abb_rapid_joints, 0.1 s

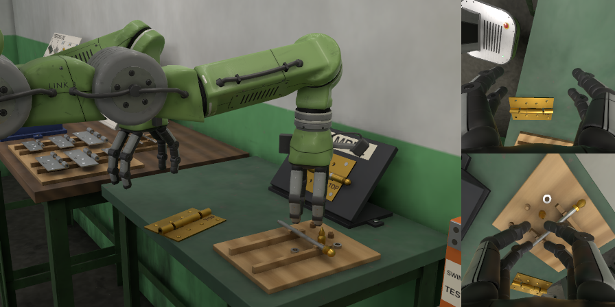R joints 6 12 66 21 137 123 -93, 590 -248 59, -1 0 -100, -72 -70 0, 18, tips 18 -18 146, 18 17 147, -18 17 146, -18 -17 147. L joints -20 -31 87 54 126 140 -18, 431 70 71, 0 0 -100, 96 28 0, 104, tips 18 60 147, 18 -60 147, -18 -60 147, -18 60 147. Torso joints 730. Base. Camera 25 -913 415, 50 82 -28, 85 -53 0
T_ROB_R: MoveAbsJ [5.6,11.7,65.8,21.5,137.2,123.4,-92.9], vmax, fine, tool0;
T_ROB_R: g_MoveTo 18.5;
T_ROB_R: Set_thumb [18.4,-18.0,146.5];
T_ROB_R: Set_index [18.4,16.5,146.7];
T_ROB_R: Set_middle [-18.4,16.5,146.5];
T_ROB_R: Set_ring [-18.4,-17.1,146.7];
T_ROB_L: MoveAbsJ [-20.1,-31.3,86.9,53.6,125.6,140.4,-17.9], vmax, fine, tool0;
T_ROB_L: g_MoveTo 104.3;
T_ROB_L: Set_thumb [18.4,60.0,147.2];
T_ROB_L: Set_index [18.4,-60.3,146.8];
T_ROB_L: Set_middle [-18.4,-59.8,147.1];
T_ROB_L: Set_ring [-18.4,59.9,147.0];
Set_torso [730.0];
Set_base [0.0,0.0,0.0];

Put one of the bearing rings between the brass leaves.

T_ROB_R: MoveAbsJ [7.0,15.9,62.9,18.5,138.8,120.3,-103.7], vmax, fine, tool0;
T_ROB_R: g_MoveTo 20.1;
T_ROB_R: Set_thumb [18.4,-18.4,146.7];
T_ROB_R: Set_index [18.4,17.7,147.0];
T_ROB_R: Set_middle [-18.4,17.8,146.8];
T_ROB_R: Set_ring [-18.4,-18.5,147.1];
T_ROB_L: g_MoveTo 104.6;
T_ROB_L: Set_thumb [18.4,60.1,147.1];
T_ROB_L: Set_index [18.4,-60.5,147.1];
T_ROB_L: Set_middle [-18.4,-60.1,147.1];
T_ROB_L: Set_ring [-18.4,60.2,147.0];
Set_base [-0.2,0.0,0.0];
